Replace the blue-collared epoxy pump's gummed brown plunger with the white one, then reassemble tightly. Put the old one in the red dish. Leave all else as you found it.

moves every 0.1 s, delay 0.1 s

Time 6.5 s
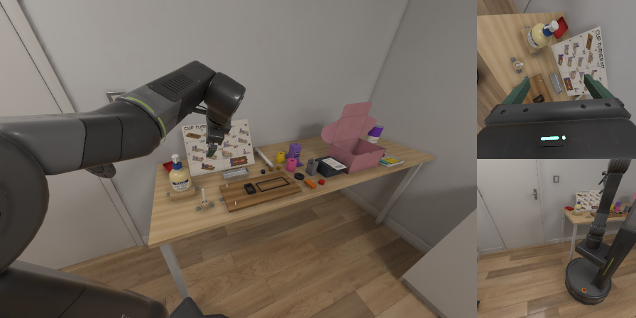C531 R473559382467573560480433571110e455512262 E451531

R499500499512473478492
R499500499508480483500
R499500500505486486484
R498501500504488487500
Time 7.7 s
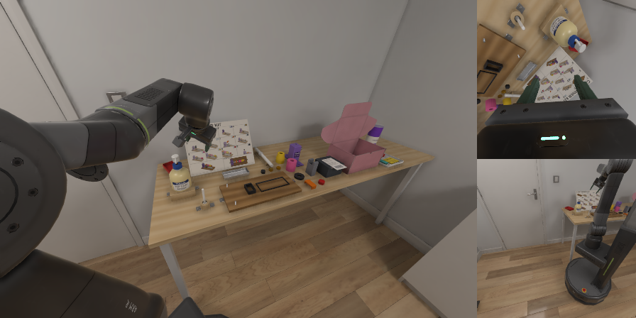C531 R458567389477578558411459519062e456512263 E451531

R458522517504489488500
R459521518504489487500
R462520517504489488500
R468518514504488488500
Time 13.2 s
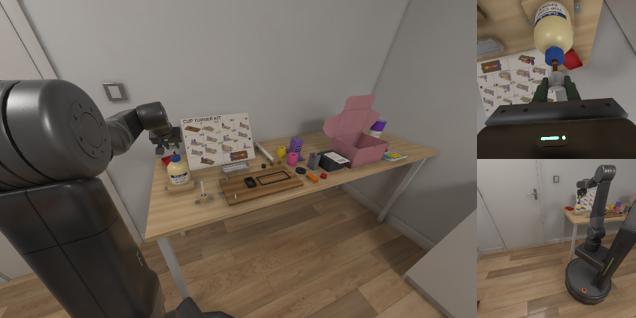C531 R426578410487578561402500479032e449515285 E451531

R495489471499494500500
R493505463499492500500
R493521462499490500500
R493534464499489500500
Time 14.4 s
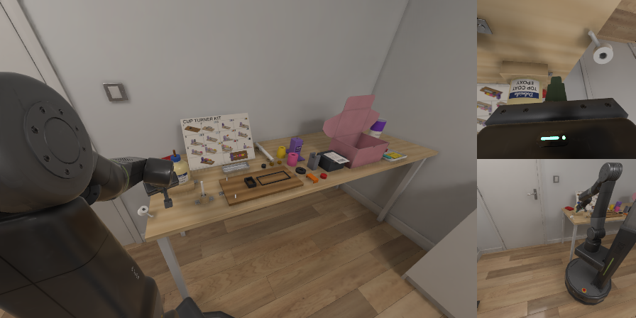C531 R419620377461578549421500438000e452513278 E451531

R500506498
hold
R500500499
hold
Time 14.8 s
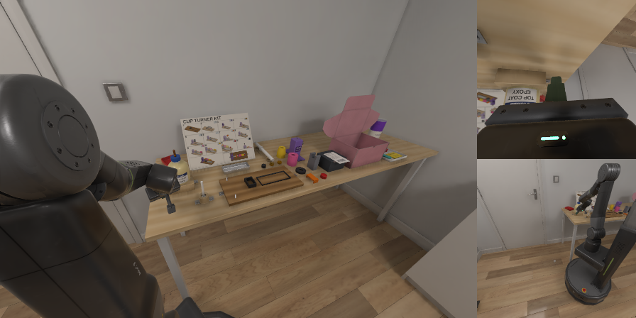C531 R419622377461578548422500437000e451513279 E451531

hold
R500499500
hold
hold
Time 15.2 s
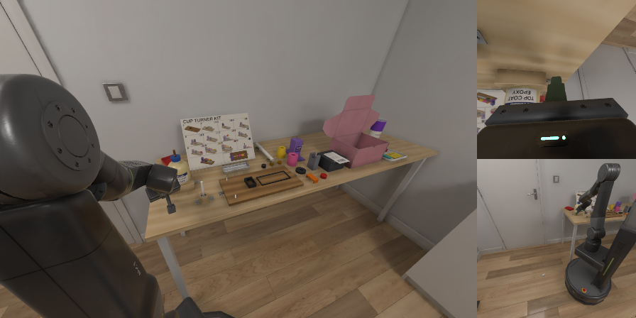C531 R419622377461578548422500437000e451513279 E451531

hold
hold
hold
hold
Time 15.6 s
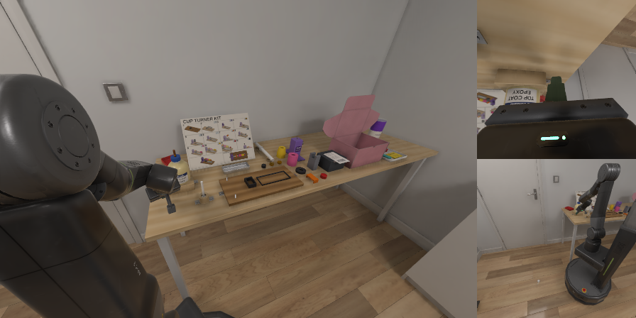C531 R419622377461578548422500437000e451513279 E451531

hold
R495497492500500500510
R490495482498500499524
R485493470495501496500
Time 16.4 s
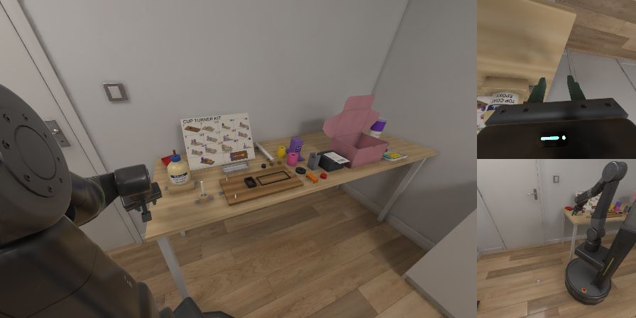C531 R408618355471589536421499439061e457512265 E451531

R477496452489501492518
R476497451489502492500
R476498451489502492500
R476499451488501493500
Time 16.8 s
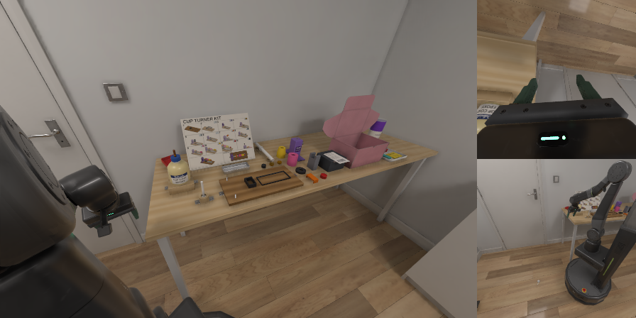C531 R399616336482595525420500441079e461513262 E451531

R476501452488501493500
R476502451488501492500
R476503452489501492500
R479504458490501494500
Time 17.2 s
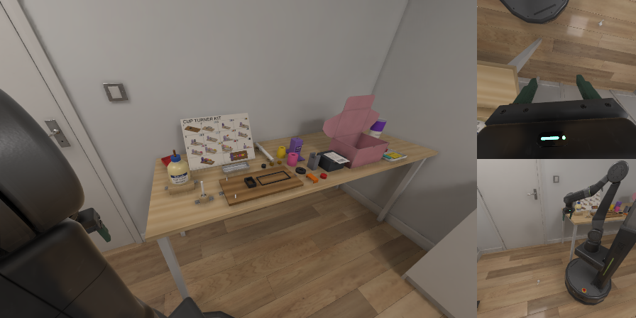C531 R387617313496600508418501442079e458512265 E451531

R482503465492501496500
R489503478495501498500
R494502489
R497501494
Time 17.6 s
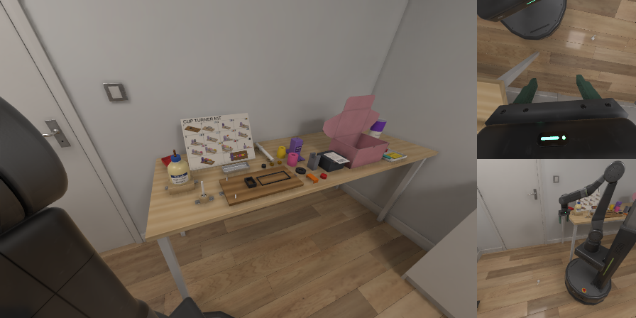C531 R382618303500600501418501443079e454512266 E451531

R498501496499500500500
R499500498
hold
hold
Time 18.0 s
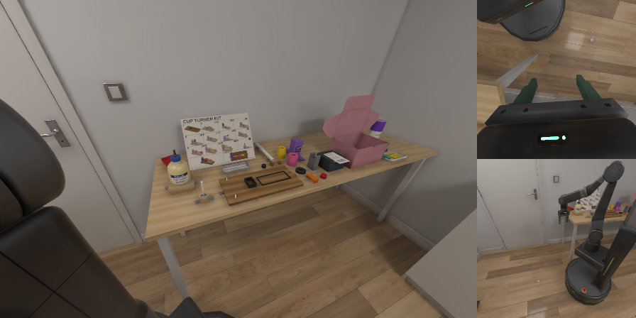C531 R381618301500600500418500443079e453512266 E451531

R500500500
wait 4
R500500501
hold
hold
hold
R501501500
R501505500e500505500
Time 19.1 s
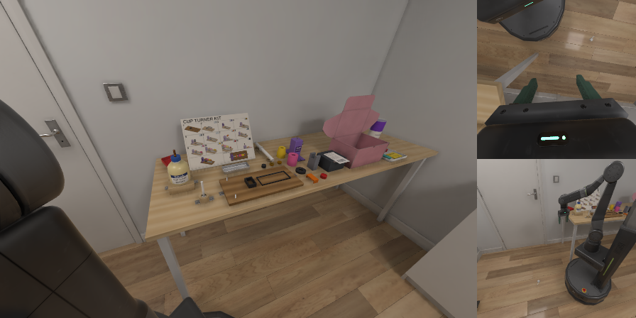C531 R381618301500600500418500443079e453512267 E451531

R500511500e500512500
R500516500e500518500
R500521500e499520500
R500525500e497521501
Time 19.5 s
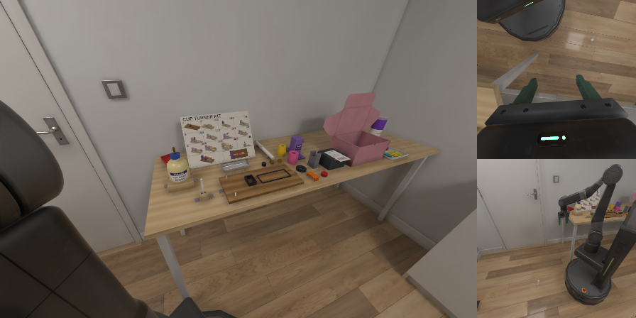C531 R381618301500600500418500443079e453514267 E451531

R500526500e497521501
R501522500e499521500
R501519500e500520500
R500518500e500519500
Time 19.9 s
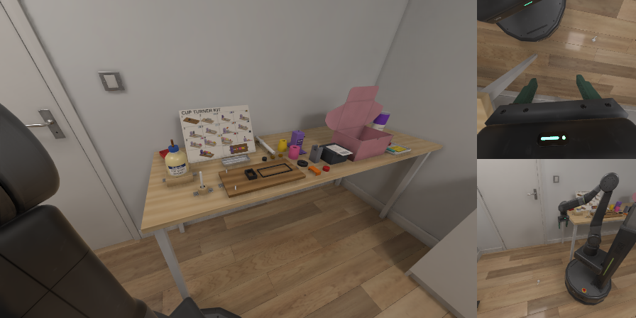C531 R382620301500600500418500443079e452514267 E451531

R500518500e500519500
R500519500e500520500
R500520500e500520500
R500519500e500520500
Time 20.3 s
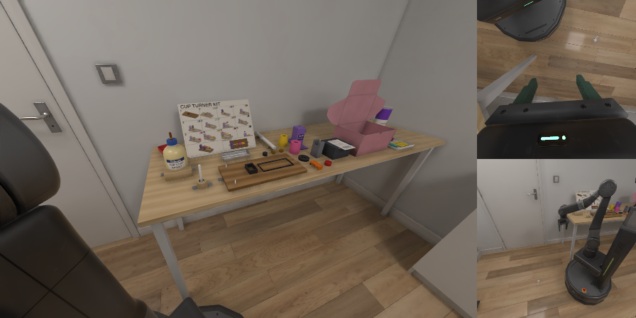C531 R381620301500600500418500443079e452514267 E451531

R500519500e500520500
R500519500e500520500
R500519500e500520500
R500519500e500520500
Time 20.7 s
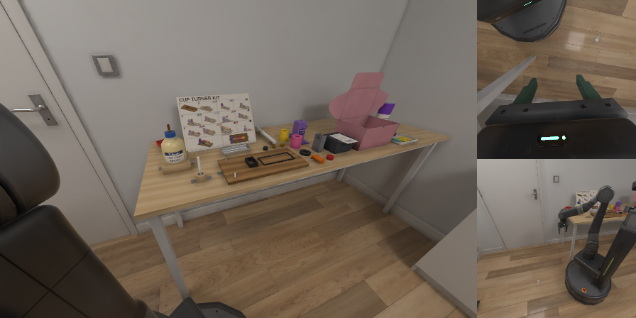C531 R381620301500600500418500443079e452514267 E451531

R501519500e500520500
R501518500e501520500
R500519500e500520500
R500518500e501520500
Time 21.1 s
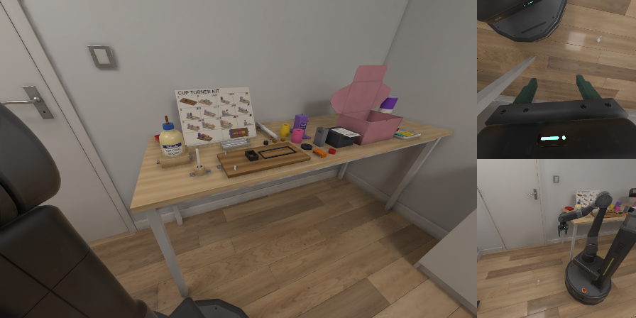C531 R381620301500600500418500443079e452514267 E451531

R500513500e503520499
R500507500e503513499
hold
hold
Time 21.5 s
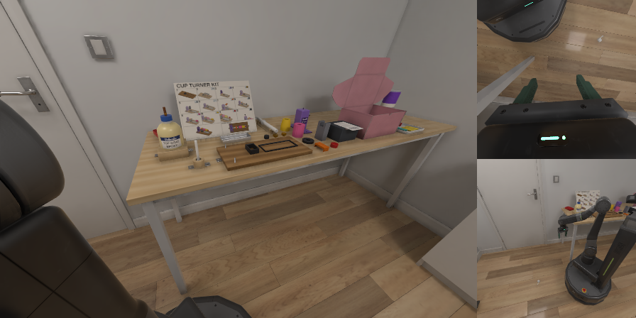C531 R381618301500600500418500443079e453512266 E451531

E572500
hold
hold
hold
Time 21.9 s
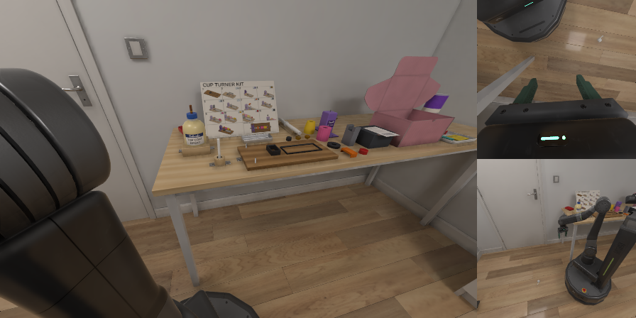C531 R399618325500600500408500462079e462512275 E463531

hold
hold
hold
R500501500
R496502500500499500500
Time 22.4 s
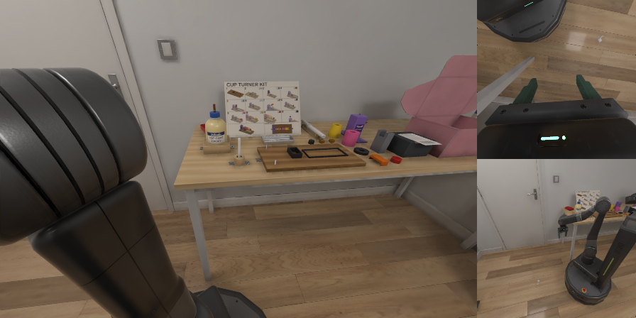C531 R403618328500600500406500466079e464512277 E466531

R491505500500498501500
R486508499499498502500
R481511498499497503500
R475514498500496504500
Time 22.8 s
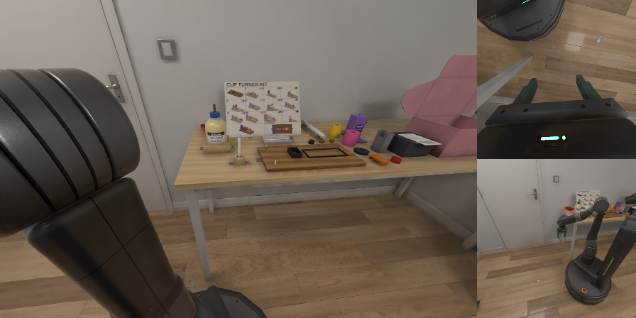C531 R399621328498600499407498463079e459513279 E466531

R471518497500496505500
R467521496499496505500
R463524494499495506500
R460528492499495506500
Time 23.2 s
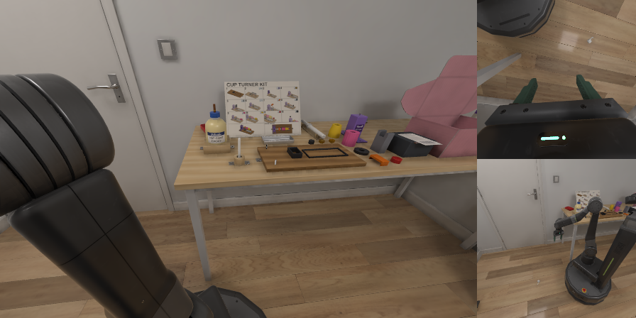C531 R385629327491600498410491457079e447515284 E466531

R458531490499495507500
R456534488500494508500
R455537486500494508500
R455540483500495508500
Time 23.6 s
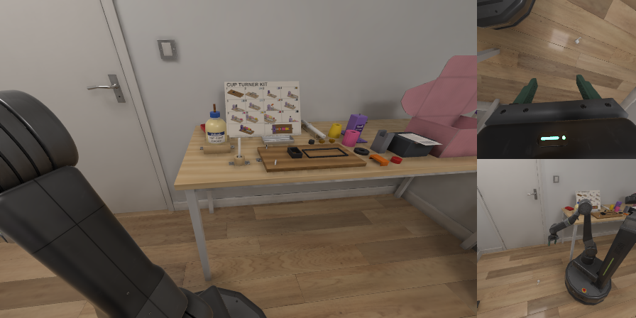C531 R366644322482598496415482450079e428521288 E466531

R456544481500495508500
R457547479501495508500
R460549477502495508500
R463551476502496508500
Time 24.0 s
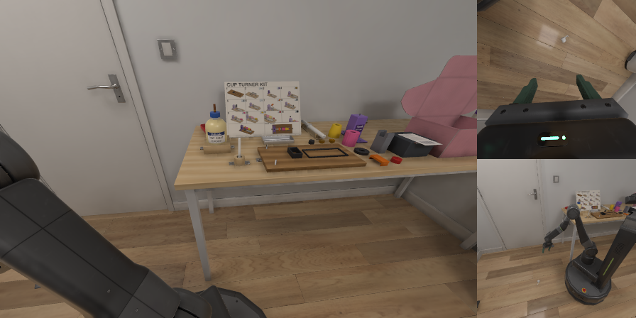C531 R349661314473596495421475444079e412529289 E466531

R468553475503496508500
R472554475504496508500
R477555475504496507500
R482555475505497507500
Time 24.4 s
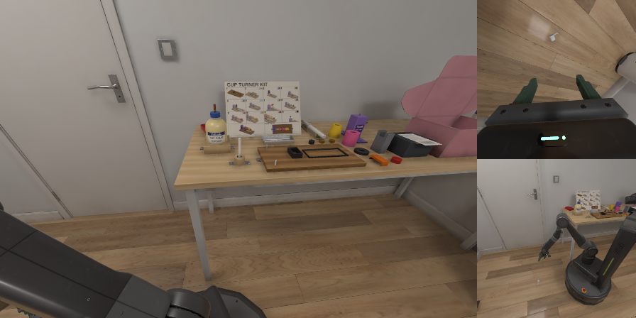C531 R333688302462592498429469437079e386551284 E466531

R487554476506497507500
R491553478506497506500
R495551480507498506500
R497548481508497506500
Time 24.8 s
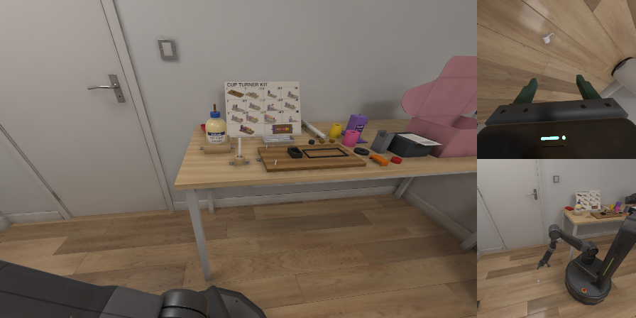C531 R328712292453588504434469431079e371572274 E466531

R500545482508497506500
R502542484507497506500
R505539487508497505500
R508536489508498504500
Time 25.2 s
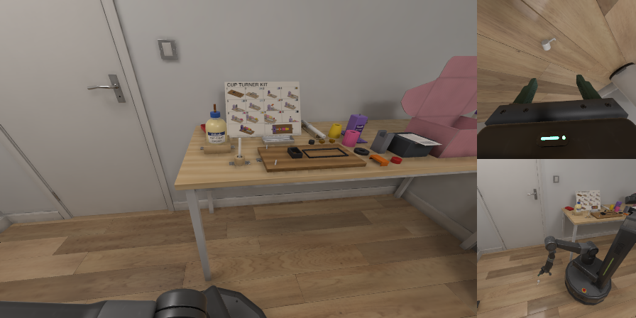C531 R328732285446583512440472425079e364593263 E466531

R510532491507498504500
R511528493507498504500
R511525494507498504500
R510521496506498503500
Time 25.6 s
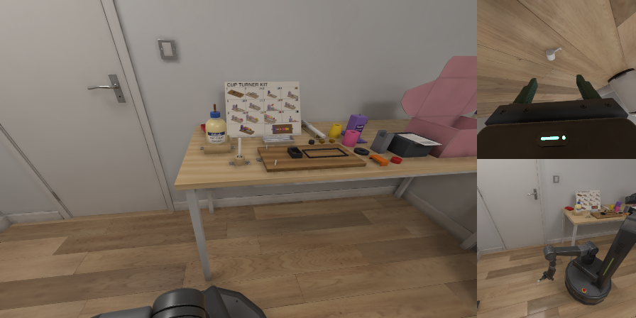C531 R332745282441578519443477421079e362606257 E466531

R510517497505498502500
R508513498504499502500
R506510498504499502500
R505507499
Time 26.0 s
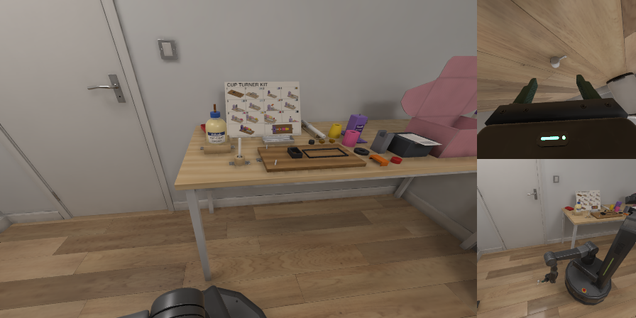C531 R336754280437574524446482418079e363619250 E466531

R503503500
R501501500
hold
hold
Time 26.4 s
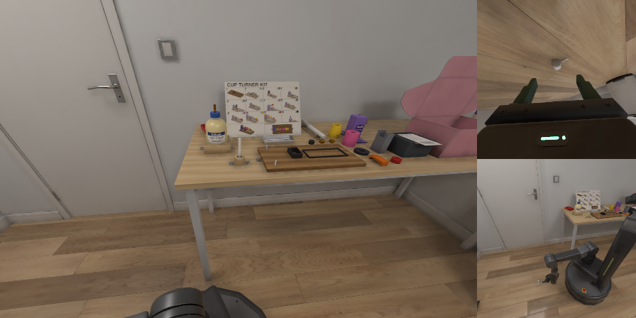C531 R337755280437573525447483417079e363620250 E466531

hold
R493507503500500501492
R486515506500500501478
R481523508500500501500
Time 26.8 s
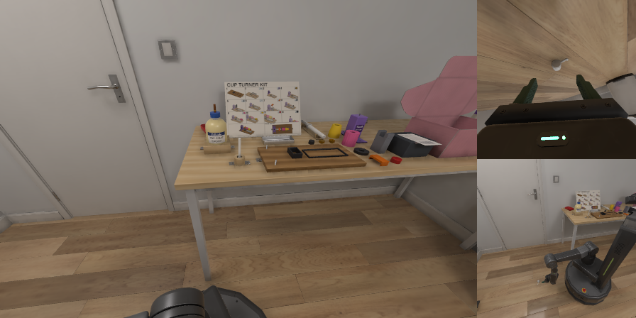C531 R334759281436573525447482417075e362624252 E466531

R478526509500500501470
R478526509499500502500
R480522508499500502497
R486515505
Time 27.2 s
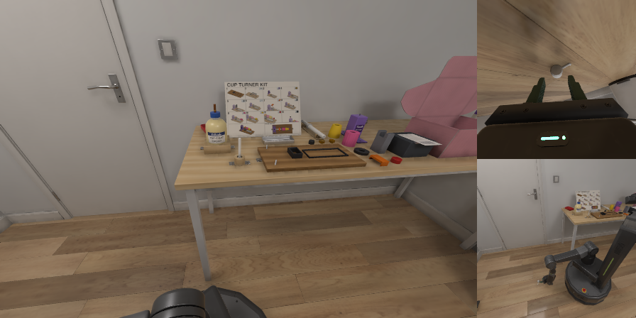C531 R326769285435572525447481417042e362632256 E466531

R493508503
hold
R500500500
hold
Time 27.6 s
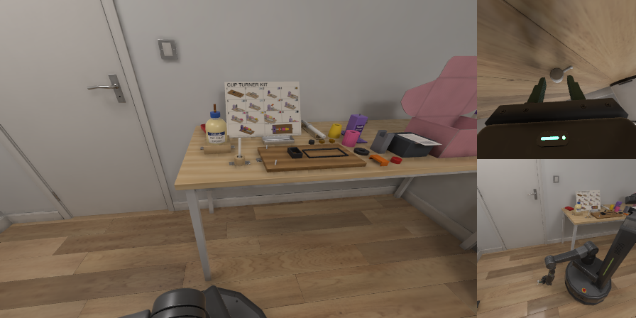C531 R323772286434571525447480417042e362637259 E466531

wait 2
R495503502
R491508503
R491509503
R492507503
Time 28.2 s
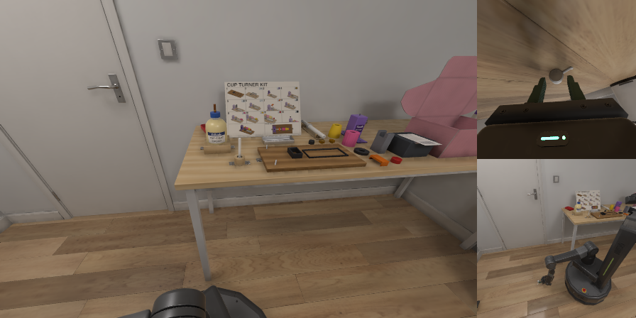C531 R320775287435571525447480417042e362640260 E466531

R493507503
R494506503
R496503501
R499500500
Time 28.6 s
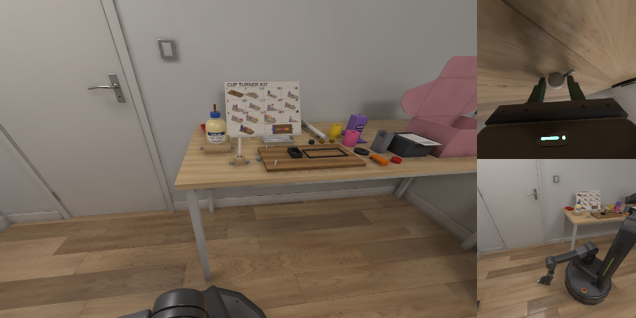C531 R317778288434571525447480417042e363643262 E466531

hold
R500499500500500501460
R500499500500500501460
R500499500500500500460
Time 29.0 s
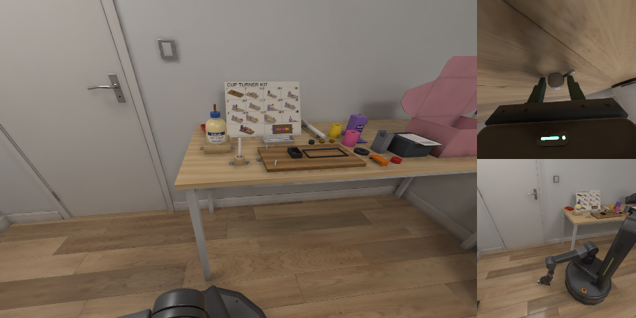C531 R317778288434571525448480417042e363643262 E466531

hold
R500499500500500500490
R500499500500500500490
R500499500500500500490
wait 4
R500498500
R500494500e500496500
